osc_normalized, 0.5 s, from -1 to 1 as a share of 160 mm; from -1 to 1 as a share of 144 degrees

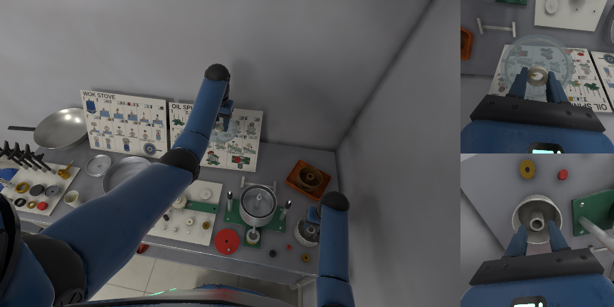R 434 -252 79, 1 0 -100, 10 99 0, 43. L 686 156 301, 0 0 -100, 10 100 0, 39. Base. Camera 102 13 951, 58 10 -81, 17 -98 0

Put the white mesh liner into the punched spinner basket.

[-0.011, 0.003, -0.075, -0.001, 0.003, 0.000, 0.01, 0.000, 0.000, 0.000, 0.000, 0.000, 0.000, 0.99, 0.000, 0.000, 0.000]
